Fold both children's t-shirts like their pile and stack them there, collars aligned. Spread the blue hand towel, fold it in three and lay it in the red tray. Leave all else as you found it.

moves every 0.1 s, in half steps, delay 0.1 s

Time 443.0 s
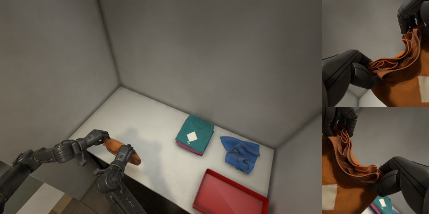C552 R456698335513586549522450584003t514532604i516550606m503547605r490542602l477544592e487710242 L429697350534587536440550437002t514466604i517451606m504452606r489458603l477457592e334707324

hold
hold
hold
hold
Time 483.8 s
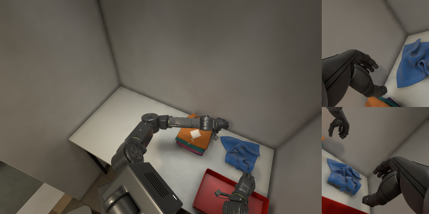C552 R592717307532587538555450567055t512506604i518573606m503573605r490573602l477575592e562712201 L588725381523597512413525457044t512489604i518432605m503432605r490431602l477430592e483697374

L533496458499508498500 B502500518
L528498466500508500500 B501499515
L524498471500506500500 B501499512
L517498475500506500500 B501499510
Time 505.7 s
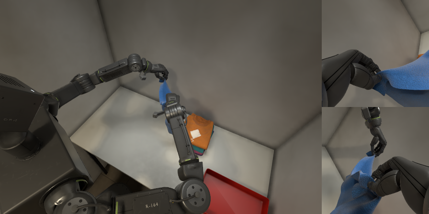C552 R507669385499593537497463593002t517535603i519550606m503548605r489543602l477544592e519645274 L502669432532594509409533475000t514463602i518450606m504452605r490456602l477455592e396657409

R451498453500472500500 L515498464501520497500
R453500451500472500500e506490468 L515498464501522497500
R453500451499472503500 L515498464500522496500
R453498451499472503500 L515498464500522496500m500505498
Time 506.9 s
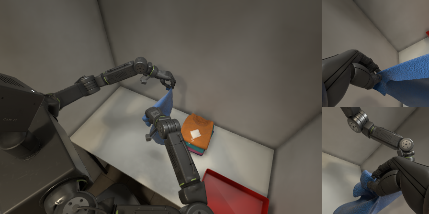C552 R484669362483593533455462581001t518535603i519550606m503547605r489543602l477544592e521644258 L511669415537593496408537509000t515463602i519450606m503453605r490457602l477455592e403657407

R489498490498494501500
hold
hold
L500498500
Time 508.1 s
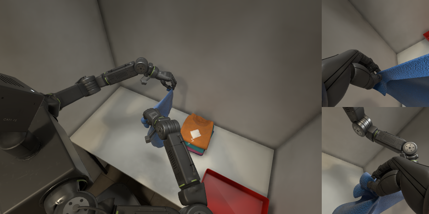C552 R482669360481593532452463580001t518535603i518550606m503547605r489543602l477544592e521645257 L511669413537593495408538512000t515463602i519450606m503453605r490457602l477455592e404658406

hold
hold
hold
hold
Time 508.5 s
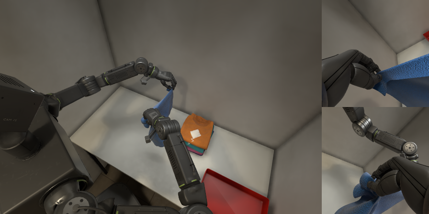C552 R482669360481593532452463580001t518535603i518550606m503547605r489543602l477544592e521645257 L511669413537593495408538512000t515463602i519450606m503453605r490457602l477455592e404658406

hold
hold
hold
hold
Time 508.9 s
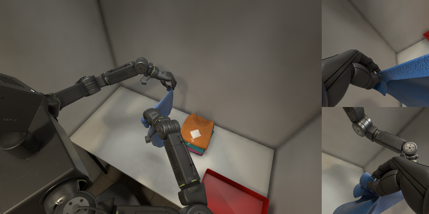C552 R482669360481593532452463580001t518535603i518550606m503547605r489543602l477544592e521645257 L511669413537593495408538512000t515463602i519450606m503453605r490457602l477455592e404658406

hold
hold
hold
hold
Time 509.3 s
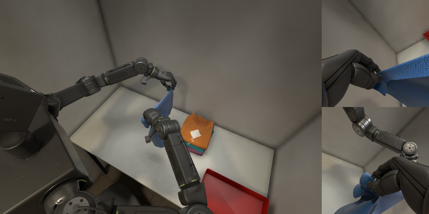C552 R482669360481593532452463580001t518535603i518550606m503547605r489543602l477544592e521645257 L511669413537593495408538512000t515463602i519450606m503453605r490457602l477455592e404658406

hold
hold
hold
hold
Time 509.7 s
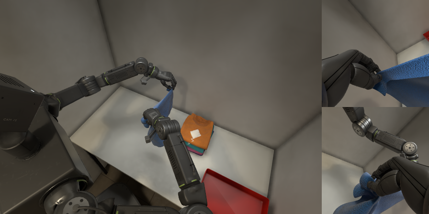C552 R482669360481593532452463580001t518535603i518550606m503547605r489543602l477544592e521645257 L511669413537593495408538512000t515463602i519450606m503453605r490457602l477455592e404658406

hold
hold
hold
hold
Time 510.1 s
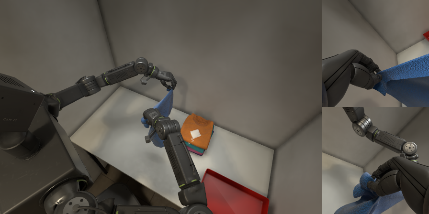C552 R482669360481593532452463580001t518535603i518550606m503547605r489543602l477544592e521645257 L511669413537593495408538512000t515463602i519450606m503453605r490457602l477455592e404658406

hold
hold
hold
hold
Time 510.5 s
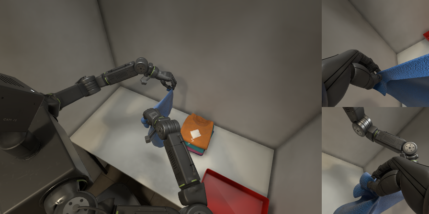C552 R482669360481593532452463580001t518535603i518550606m503547605r489543602l477544592e521645257 L511669413537593495408538512000t515463602i519450606m503453605r490457602l477455592e404658406

hold
hold
hold
hold
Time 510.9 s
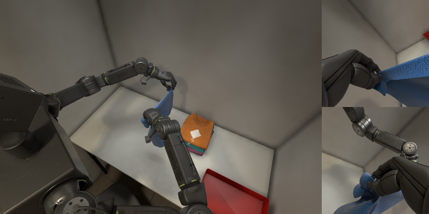C552 R482669360481593532452463580001t518535603i518550606m503547605r489543602l477544592e521645257 L511669413537593495408538512000t515463602i519450606m503453605r490457602l477455592e404658406

hold
hold
hold
hold
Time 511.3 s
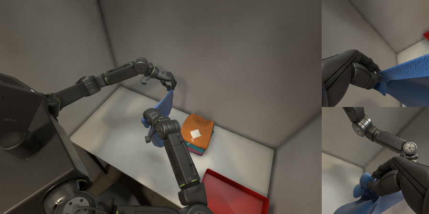C552 R482669360481593532452463580001t518535603i518550606m503547605r489543602l477544592e521645257 L511669413537593495408538512000t515463602i519450606m503453605r490457602l477455592e404658406

hold
hold
hold
hold
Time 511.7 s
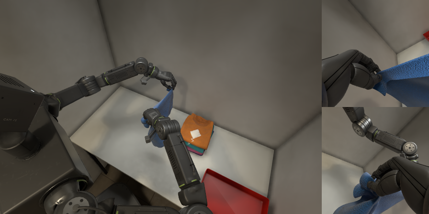C552 R482669360481593532452463580001t518535603i518550606m503547605r489543602l477544592e521645257 L511669413537593495408538512000t515463602i519450606m503453605r490457602l477455592e404658406

hold
hold
hold
hold
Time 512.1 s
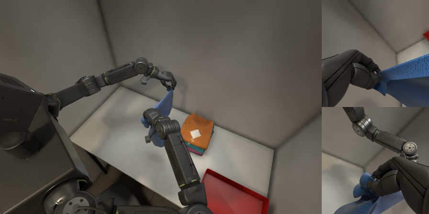C552 R482669360481593532452463580001t518535603i518550606m503547605r489543602l477544592e521645257 L511669413537593495408538512000t515463602i519450606m503453605r490457602l477455592e404658406

hold
hold
hold
hold
hold
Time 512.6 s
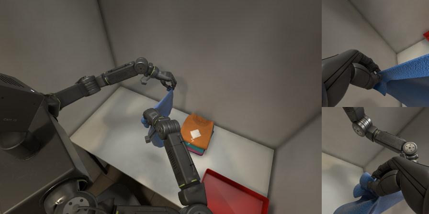C552 R482669360481593532452463580001t518535603i518550606m503547605r489543602l477544592e521645257 L511669413537593495408538512000t515463602i519450606m503453605r490457602l477455592e404658406

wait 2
R496500498
R496506498e500504500 L498506501e503504501
R496520498e500516500 L498518501e503518501
R498536497e500534500 L498536501e503534501
R498552497e500550500 L498550501e503548498
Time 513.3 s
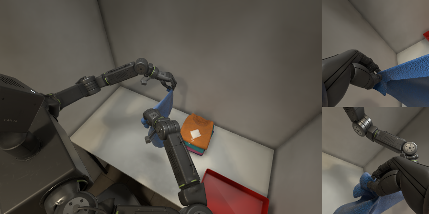C552 R482670360481593532452462580001t518535603i518550606m503547605r489543602l477544592e521645257 L511670413537593495408538512000t515463602i519450606m503453605r490457602l477455592e404659406

R498560497e498558501 L498560501e502556496
R496558498e498556501 L498558501e503554498
R496554498e498554501 L498554501e503552498
R496550498e501550502 L497548499e504550500
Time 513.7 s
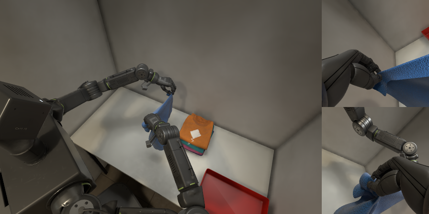C552 R482680360481593532452462580001t518535603i518550606m503547605r489543602l477544592e521654257 L511680413537593495408538512000t515463602i519450606m503453605r490457602l477455592e403667406

R496550498e501552502 L497548499e504550500
R498550497e501554502 L498550501e504552500
R498552497e500556500 L498550501e504554500
R498554497e500558500 L498554501e503556498
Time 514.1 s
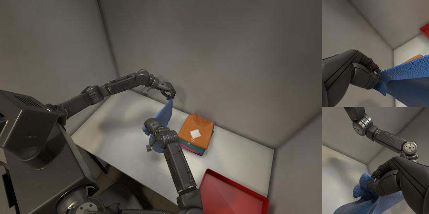C552 R482689360481593532452462580001t518535603i518550606m503547605r489543602l477544592e521663257 L511689413537593495408538512000t515463602i519450606m503453605r490457602l477455592e403676406

R496554498e499556503 L498552501e503554498
R496548498e501552502 L498548501e504550500
R496538498e502546503 L498536501e506544501
L498520501e506528501
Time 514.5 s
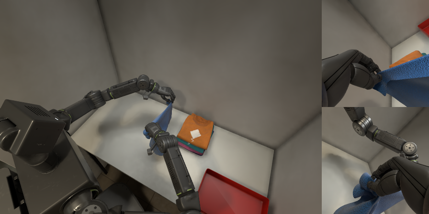C552 R482698360481593532452462580001t518535603i518550606m503547605r489543602l477544592e521672257 L511698413537593495408538512000t515463602i519450606m503453605r490457602l477455592e403686406

hold
hold
hold
hold
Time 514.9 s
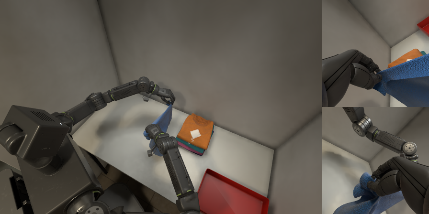C552 R482701360481593532452463580001t518535603i518550606m503547605r489543602l477544592e521676257 L511701413537593495408538512000t515463602i519450606m503453605r490457602l477455592e404689407

hold
hold
hold
hold
hold
